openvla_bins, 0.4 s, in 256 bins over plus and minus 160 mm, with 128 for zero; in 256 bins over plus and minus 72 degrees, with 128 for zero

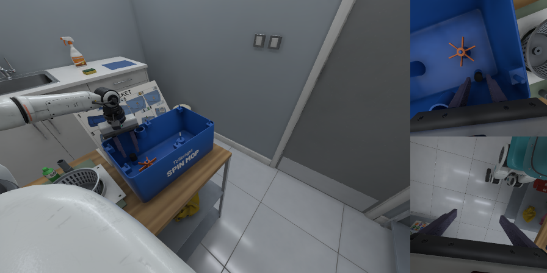R 378 230 111, 0 77 64, -83 -36 43, 128. L -337 67 671, -1 78 63, -79 38 -48, 46. Base. Head 34 40. Camera 569, 0 -76 -65

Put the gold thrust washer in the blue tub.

128 128 128 128 128 128 255 127 75 83 128 128 128 92 128 128 128 128 128
